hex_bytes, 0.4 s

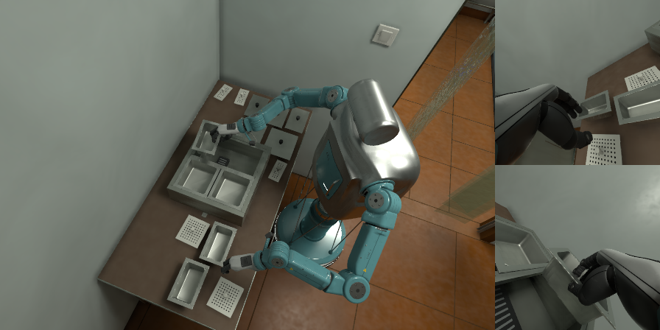R -57 1240 874, -45 89 2, -89 -45 -6, 0, tips 19 44 121, 24 57 122, 4 53 117. L 38 1218 279, -20 98 -3, 97 20 15, 39, tips 15 -20 124, 21 -74 125, 4 -73 125. Base. Camera 1426, 6 86 51, 100 -7 0

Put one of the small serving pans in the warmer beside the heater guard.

82874594B8A17CF95AFFF80080080080080080080080080080080080080080080097E800800800800800800800800800800800800
